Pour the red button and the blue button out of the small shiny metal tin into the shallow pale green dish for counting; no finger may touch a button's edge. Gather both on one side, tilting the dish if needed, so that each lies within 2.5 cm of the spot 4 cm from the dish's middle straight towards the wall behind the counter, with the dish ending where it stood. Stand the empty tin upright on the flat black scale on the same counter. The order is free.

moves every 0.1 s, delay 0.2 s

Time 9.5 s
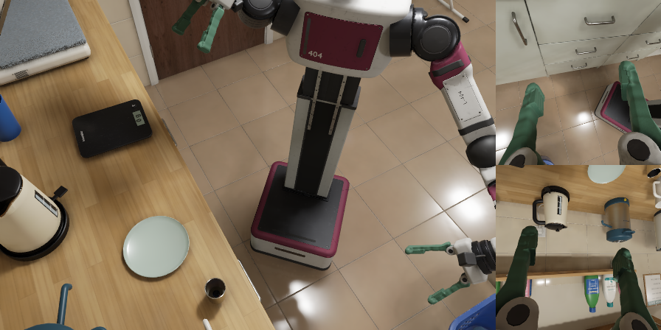C556 R467648430449565444559478422100e451615501 L597725328425566494461463585100e639692391

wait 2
R502502499501499499500
R505505499502498497500
R508508498503496495500
R510510497504495493500
R513513496505493491500
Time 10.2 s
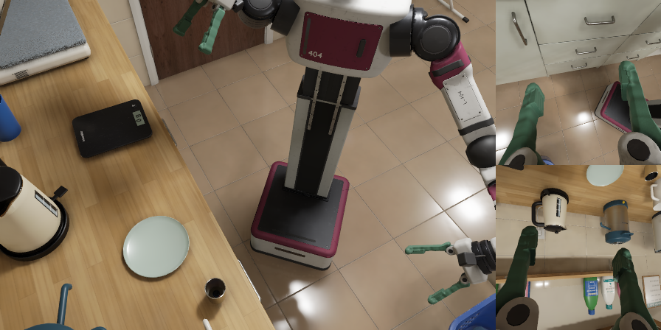C556 R468649430451567444559478422100e451615500 L597725328425566494461463585100e639692391

R517516496506492489500
R521517497508491487500
R525517499509489486500
R529517501509488484500
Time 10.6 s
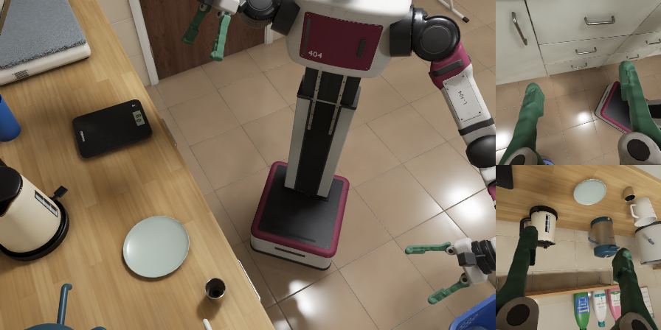C556 R474654429466577445564476427100e445619494 L597725328425566494461463585100e639692391

R532517502510487481500
R534515504511486479500
R535512507511486477500e484534467
R537508510512485475500e485541465
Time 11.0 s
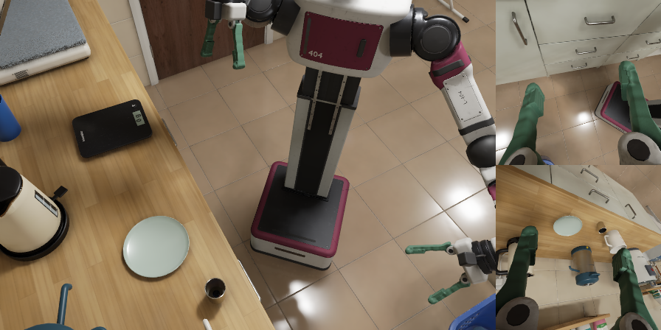C556 R487662430496589454570470435100e440626485 L597725328425566494461463585100e639692391

R538503513512484474500e490541469
R538497515512484472500e494543471
R537490517513484470500
R534481516512484466500
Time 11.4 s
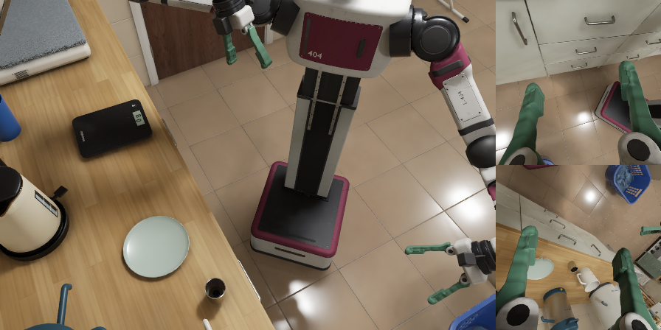C556 R503666434538589475570455444100e434642471 L597726328425566494461463585100e639692391

R533464508510486458500
R528439492507492447500
R513420473505501440500
R490415456507510439500
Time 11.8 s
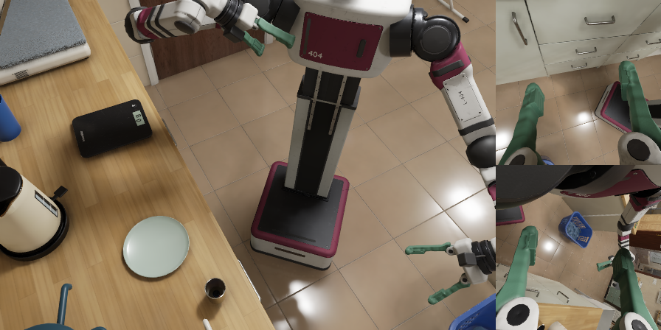C556 R519656440581558504551431449100e435664460 L597725328425566494461463585100e639692391

R465423443510516441500
R443440432513520444500
R424462424518522447500
R412490418523524449500
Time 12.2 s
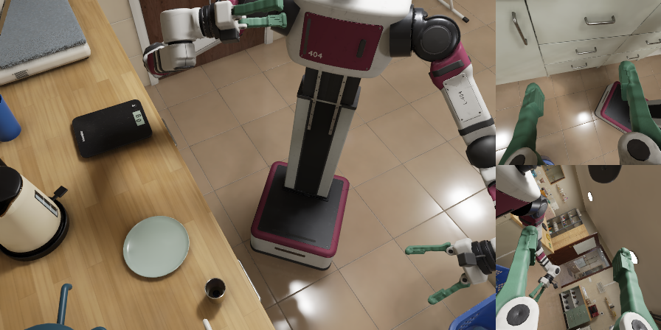C556 R515621423596472495475425439100e443685455 L597726328425566494461463585100e639692391

R407521417528524453500
R410551420532523457500
R420578427535521461500
R436598436537519468500
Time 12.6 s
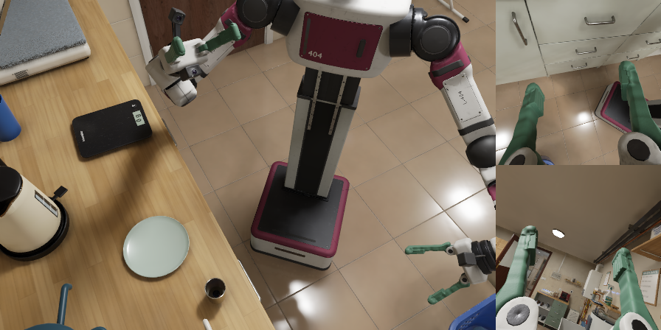C556 R479616387544426450419490443100e456702455 L597725328425566494461463585100e639692391

R455606445538518477500
R475604454539516488500
R492596461539512500500
R505583468537507508500 L500500500
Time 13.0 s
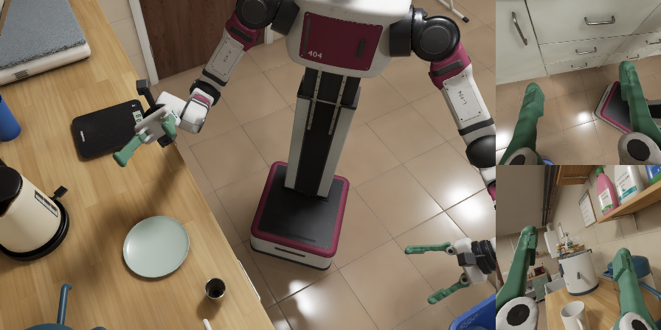C556 R451656358493456411417552481100e471714455 L597725328425566494461464585100e639692391

R514569475533501513500
R520559481530496514500
R524552486528492514500
R528546490525490513500
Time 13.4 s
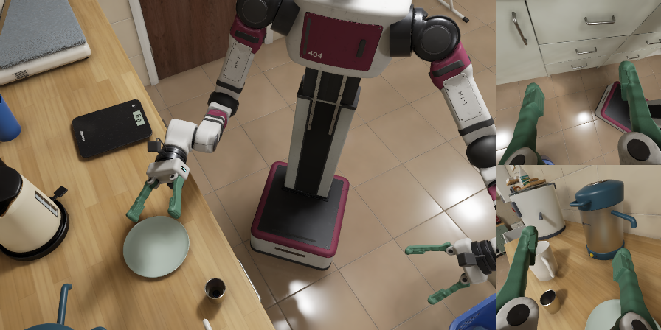C556 R452694343483506402412544518100e483717448 L597726328425566494461463585100e639692391

R529540493522488511500
R529534496519487510500
R528529499516486509500
R526524501514487507500
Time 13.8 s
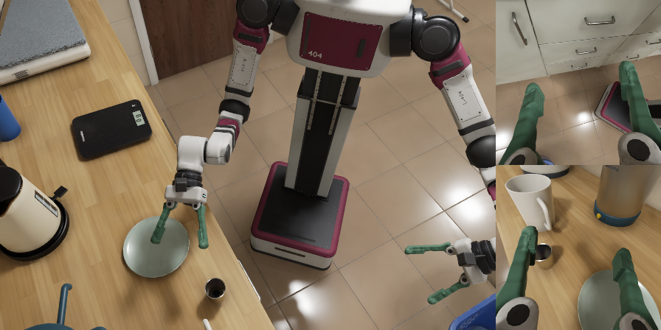C556 R465715338492539408403518516100e491716441 L597725328425566494461463585100e639692391

R523519501512488506500
R519516502509490505500
R515512502507492503500
R511507502505494502500
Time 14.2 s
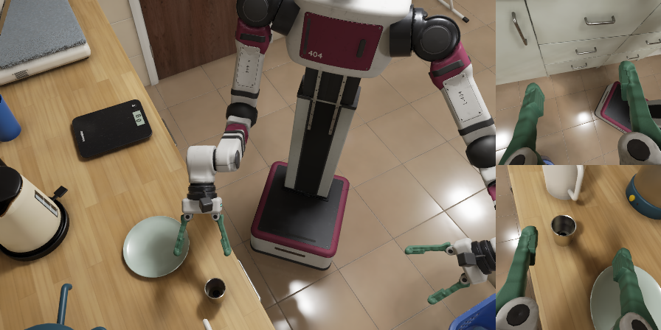C556 R476726339503558419400504498100e496715437 L597725328425566494461463585100e639692391

R506504501503497501500
R502502501501499500500
hold
hold
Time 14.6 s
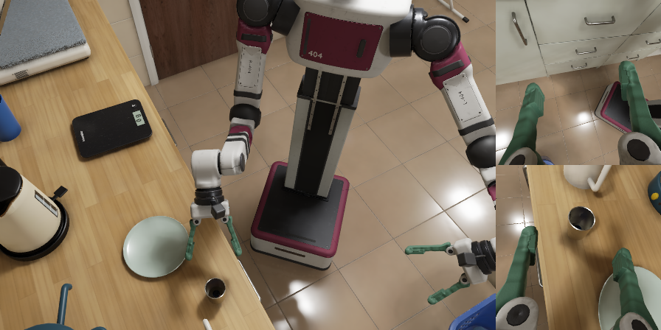C556 R481730339508564424401500489100e498714435 L597725328425566494461463585100e639692391

hold
R500506491500500500491
R500513483500500500482
R500516478
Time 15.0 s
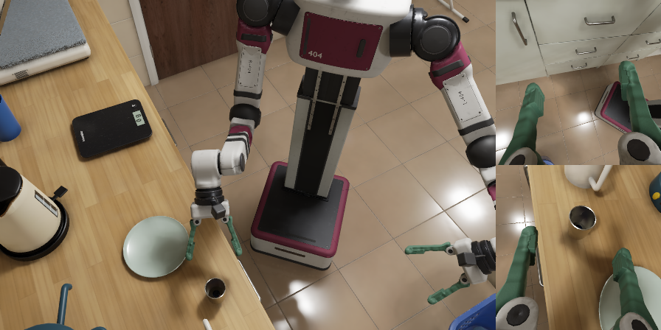C556 R482730339509564424401500489100e498714435 L597725328425566494461463585100e639692391

R500518476500500500473
R501517478
R501516481499500501477
R501514484
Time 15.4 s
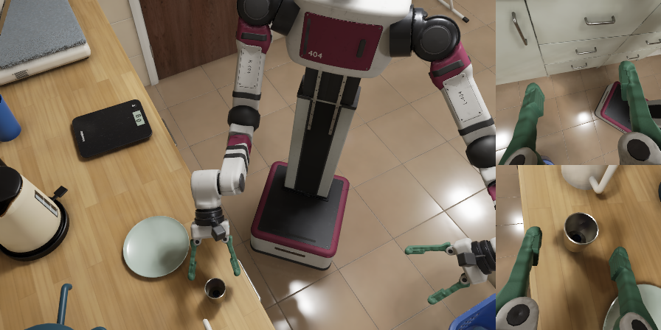C556 R482738329509565424401501489087e497710429 L597726328425566494461463585100e639692391

R501511486500501500460
R501508490500501500462
R501505494
R500502497
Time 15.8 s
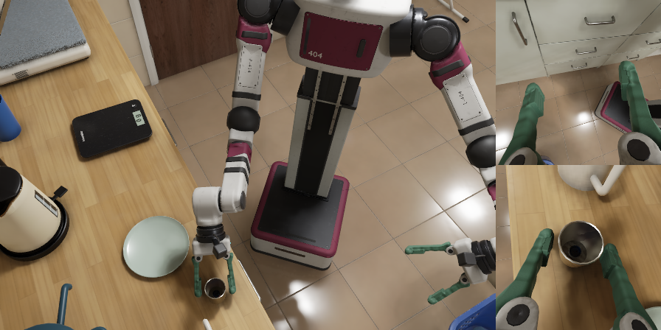C556 R483744322508564424401500489061e497705423 L597725328425566494461463585100e639692391

R500500499
hold
hold
R496490502501501499500
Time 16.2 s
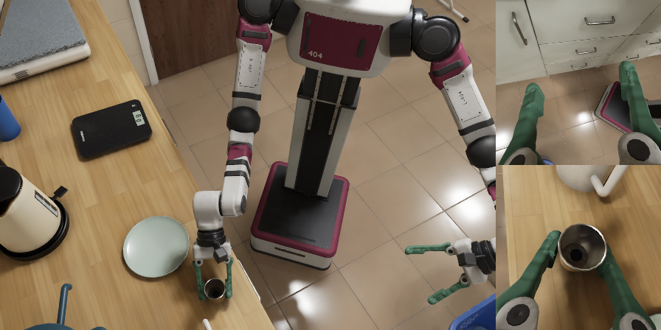C556 R483745321508564424401500489045e497703421 L597725328425566494461463585100e639692391

R490480504502502498500
R479478510504505496500
R468481515506508493500
R462488517507510491500
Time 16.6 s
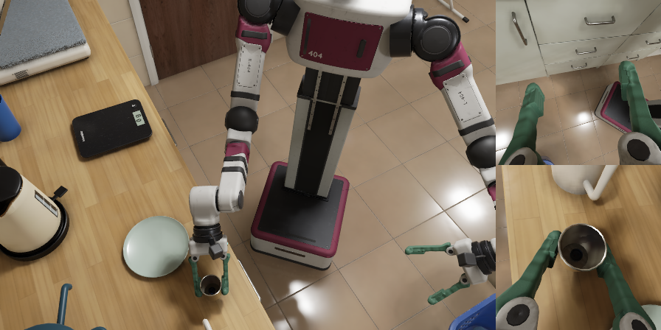C556 R480740322508566425400502492044e496703421 L597726328425566494461463585100e639692391

R461493518508511491500
R461497518508511492500
R463499519508510492500
R464500519507510491500
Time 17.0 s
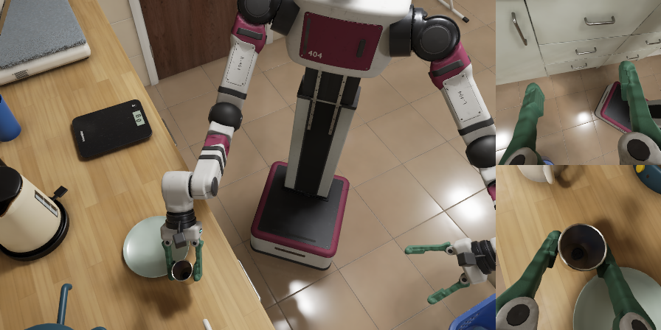C556 R463735330505573432401515509044e485702423 L596725328425566494461463585100e639692391

R464501519507511491500
R468502518506510493500
R474503515505510493500
R485502509503517487500
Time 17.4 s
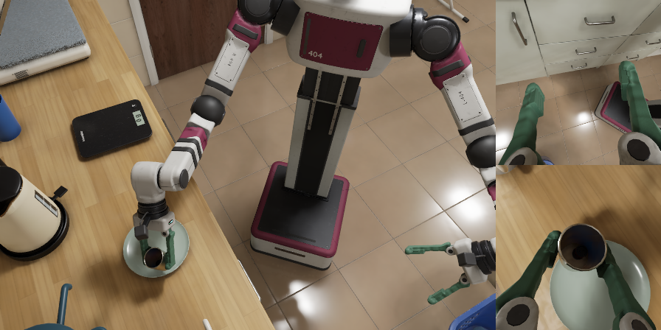C556 R447735338505580440407525526044e474698425 L597725328425566494461463585100e639692391

R495500503502526482500
R500500500502534477500
R502500499501539473500
R501500500501541471500
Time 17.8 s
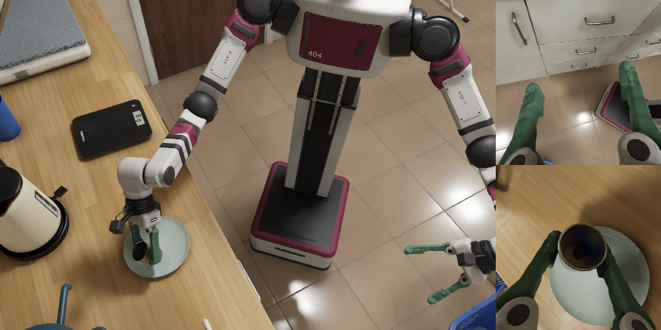C556 R441736341504582442428543555044e470696426 L596725328425566494461463585100e639692391

R500500501501541470500
R499499501501541470500
R500500500502541470500
R500500500502541470500
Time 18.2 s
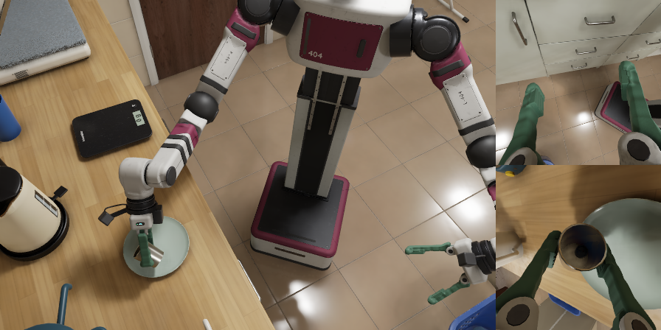C556 R441736341504581442497558581044e470696426 L597725328425566494461463585100e639692391

R501499500501541471500
R500499500501541471500
R500500500502540471500
R500500500501536474500
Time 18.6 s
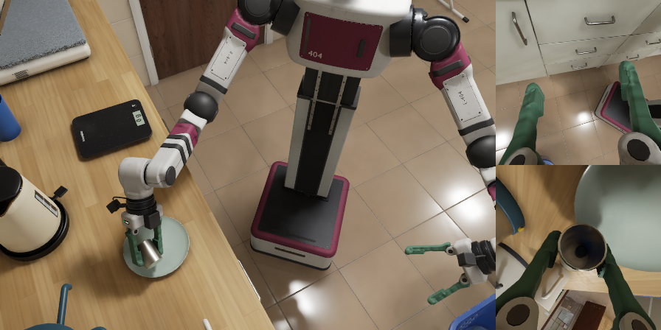C556 R441736341504581442568540561044e470696426 L597726328425566494461463585100e639692391

R499501501501530479500
R491503506502520485500
R482506511503511491500
R483511511502507495500
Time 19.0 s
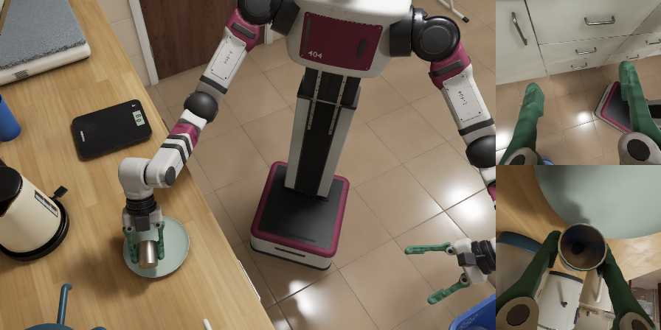C556 R441737341504581442598508519044e470696426 L597725328425566494461463585100e639692391

R488514508501504497500
R494509504501502499500
R498502501
hold
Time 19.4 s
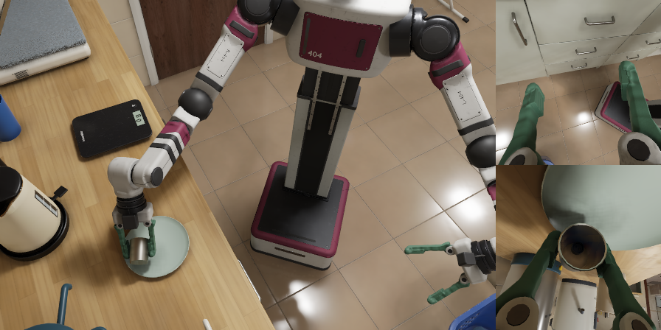C556 R434742345506583444600500509044e467694427 L596725328425566494461463585100e639692391

hold
R500500497495500500500
R500501493491500499500
R500502491488500499500
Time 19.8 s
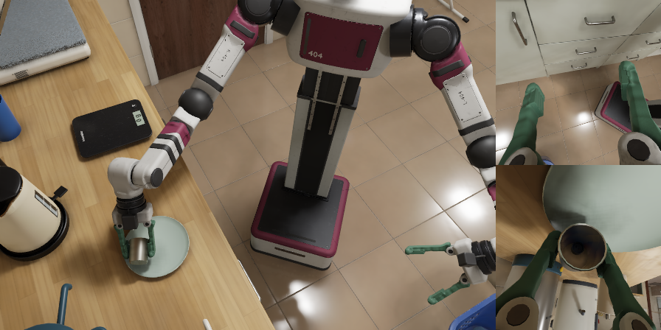C556 R434742345505582444600500509044e467693426 L597726328425566494461463585100e639692391

R500503490487500499500
R500503491488500499500
R500503494490500500500
R500502497492500500500
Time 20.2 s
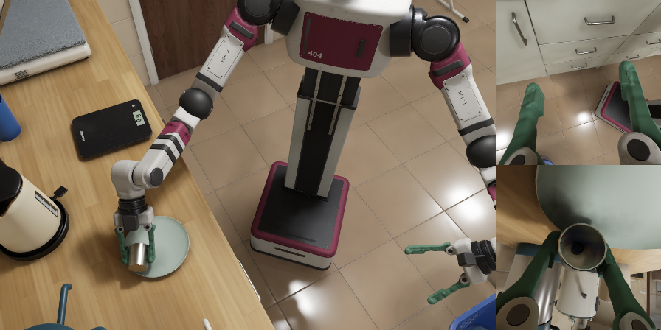C556 R434743341507571430600500509044e467696429 L597725328425566494461463585100e639692391

R500501500494500499500
R500499501495500499500
R500499501495500500500
R500499501495500500500
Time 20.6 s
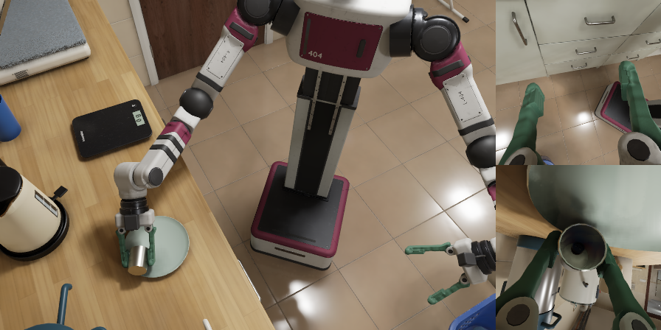C556 R434744339507563423600500509044e466698431 L597725328425566494461463585100e639692391

R500498501495500499500
R500499502495500499500
R500499502495500500500
R500498501495500500500
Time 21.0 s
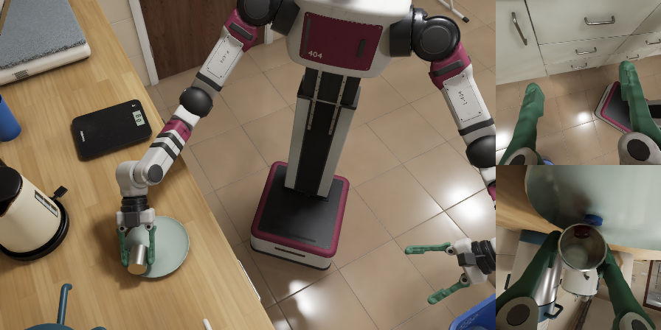C556 R434743340507557418600500509044e466700434 L597725328425566494461463585100e639692391

R500499501496500500500
R500499501496500499500
R500498501495500499500
R500499500
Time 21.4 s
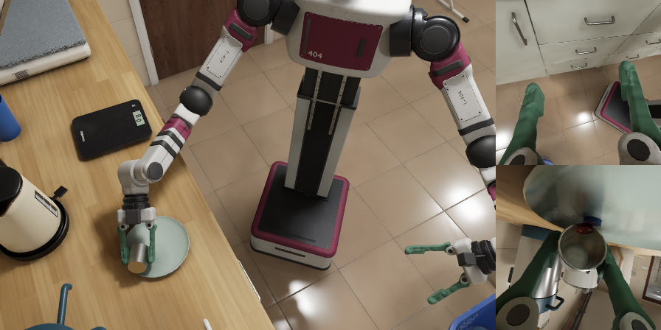C556 R434743340507551414600500509044e465701437 L597725328425566494461463585100e639692391

R500499498498500500500
R501498496
R501498496
R501499496
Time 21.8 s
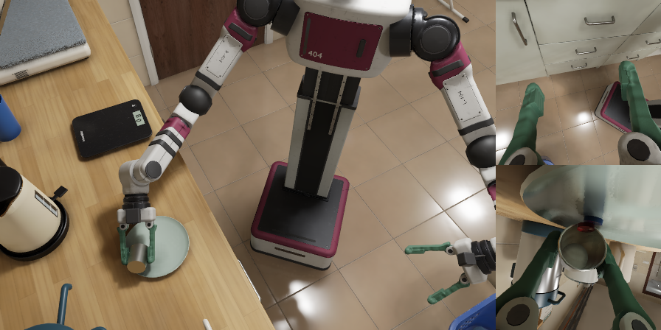C556 R434742340508547412600500509044e465702438 L597725328425566494461463585100e639692391

R500499497
R500499498
hold
hold
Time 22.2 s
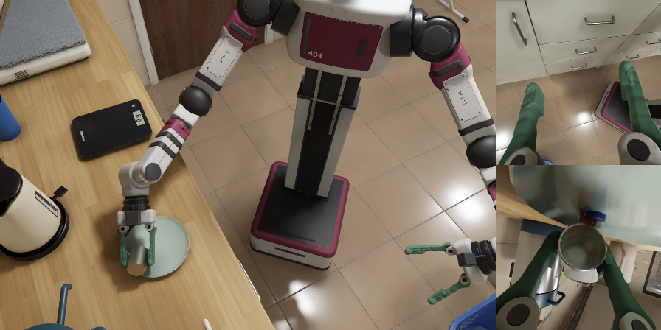C556 R434742338508547412600500509044e465701436 L597725328425566494461463585100e639692391

hold
R498490504501500502500
R494480510502499504500
R488480521505498509500
R483484531507498513500
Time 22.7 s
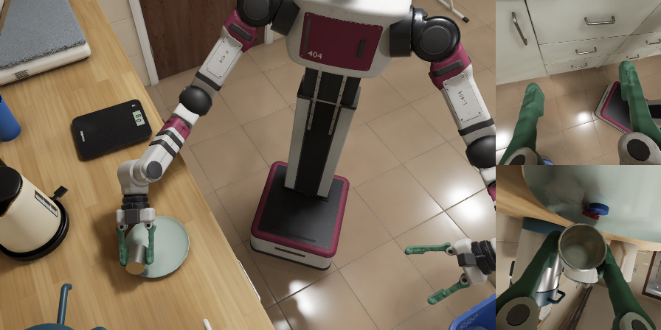C556 R434739339507548413600502509044e465701437 L597726328425566494461463585100e639692391

R480490534508498515500
R481496534509497515500
R482499534510497515500
R483501533510497515500
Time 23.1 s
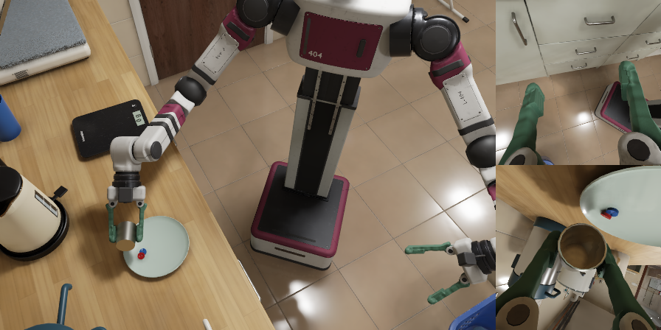C556 R426733352499558419597520513044e460704448 L597725328425566494461463585100e639692391

R484502533510497515500
R485501534511496515500
R485501533511496514500
R486502533511496514500
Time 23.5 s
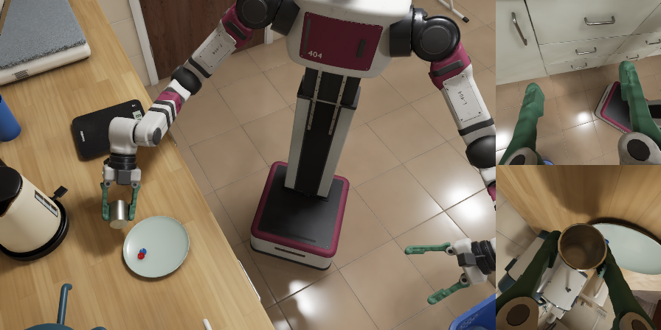C556 R418733367487568428589540522044e457704459 L597725328425566494461463585100e639692391

R487501532512496514500
R487501532512496513500
R487501531512496513500
R488500531512496513500
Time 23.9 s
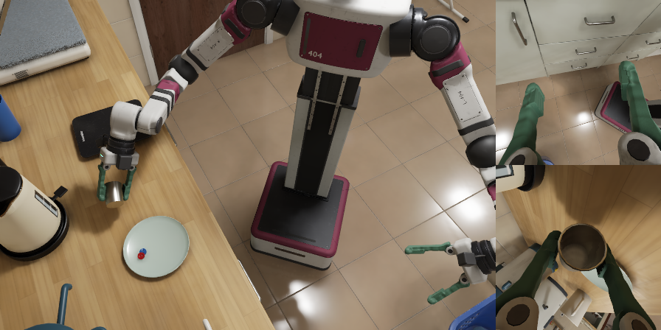C556 R412733382475576439577553535044e454703468 L597725328425566494461463585100e639692391

R489499531512495512500
R489499531513495512500
R489499531513495512500
R490498530513495511500
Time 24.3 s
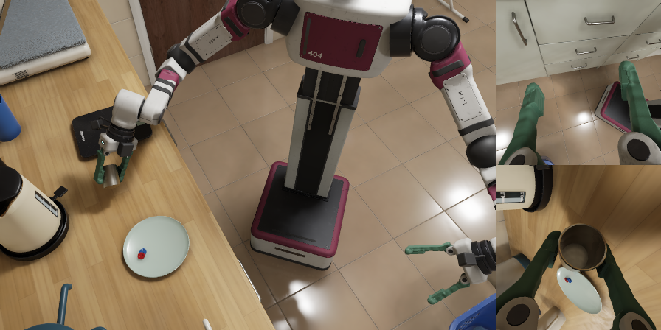C556 R406733396464580451562559551044e452701477 L597725328425566494461463585100e639692391

R491497529514495511500
R491497528514495511500
R491497528514494510500
R492497528514494510500
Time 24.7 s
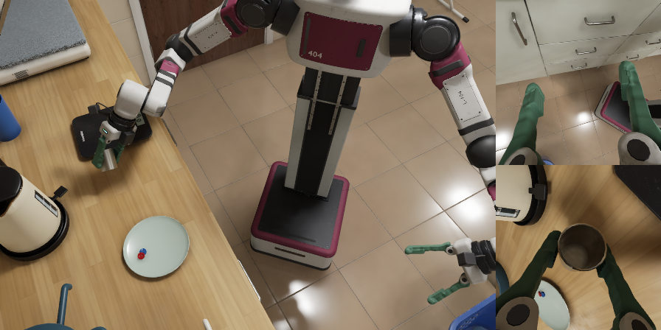C556 R402732409453581464547557567044e450698484 L597725328425566494461463585100e639692391

R492496528514495510500
R492496527514495510500
R492496526515494509500
R492496526515494509500
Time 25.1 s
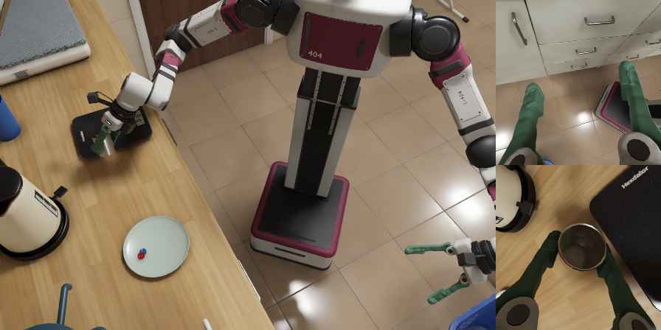C556 R398731422443579476532548582044e450695491 L597725328425566494461463585100e639692391

R493497526515495508500
R493497525515495508500
R492497525516495508500
R492499525516495508500
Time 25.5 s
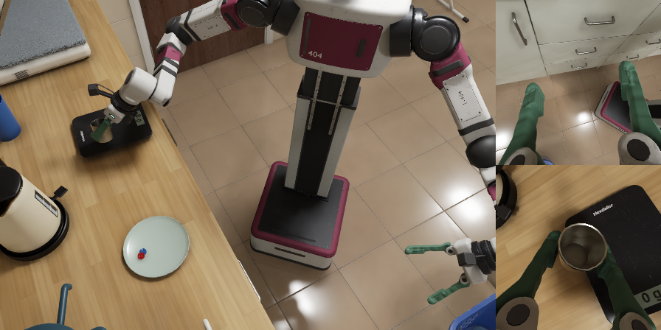C556 R394729433434574488518531593044e450693497 L597725328425566494461463585100e639692391

R491504525516495508500
R491510524515495507500
R493517519511497505500
R495521512506498503500
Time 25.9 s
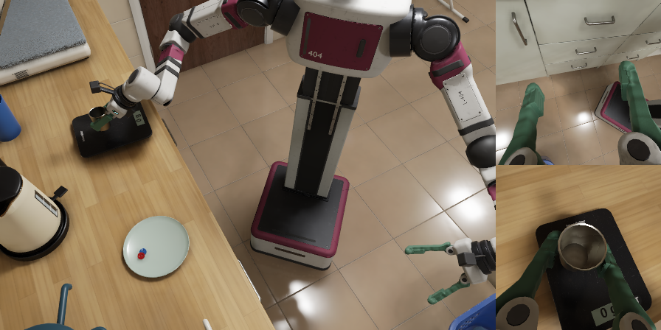C556 R390730444426567500508508599044e452693501 L597725328425566494461463585100e639692391

R498514505503499501500
hold
hold
hold
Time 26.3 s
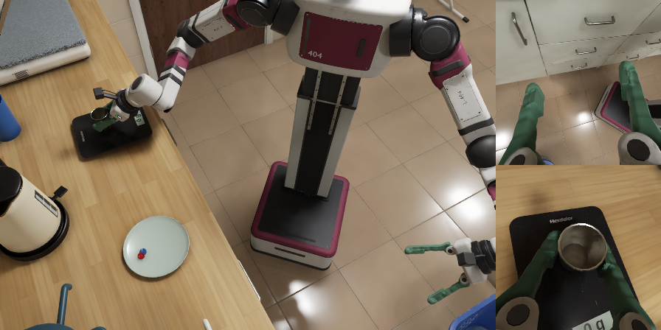C556 R388737449423564504505500600044e457699501 L596725328425566494461463585100e639692391

hold
R500506500
R500511500
R500510500
R500507500
